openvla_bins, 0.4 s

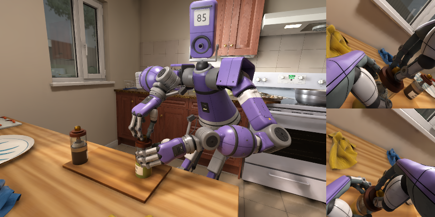R -64 92 544, -6 98 19, -76 7 -64, 16, tips 15 32 124, 23 62 126, 2 63 125, -10 43 56. L -64 148 552, -85 22 48, 45 -17 88, 56, tips 15 -10 124, 21 -81 126, 5 -81 126, -13 -80 122. Base. Camera 368, 3 -98 -21

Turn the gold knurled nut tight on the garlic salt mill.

129 115 126 127 128 127 120 128 113 128 128 142 127 130 141 128 128 126 133 128 128 128 128 127 128 211 129 139 128 128 114 127 128 117 127 128 117 128 128 128 128
